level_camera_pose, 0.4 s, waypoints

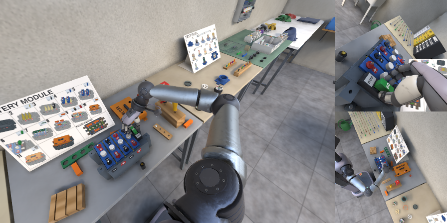R -158 506 338, -2 100 0, -82 -2 -57, 22, tips 12 22 105, 20 57 105, 5 56 106, -8 34 55. Base. Head -48 49. Camera 642, 0 75 66, 100 0 0
R461627334498600500418498443022t500500500i500500500m500500500r500500500 B500500500 E500500

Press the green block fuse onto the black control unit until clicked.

R463623336498600499418498443023 E501500
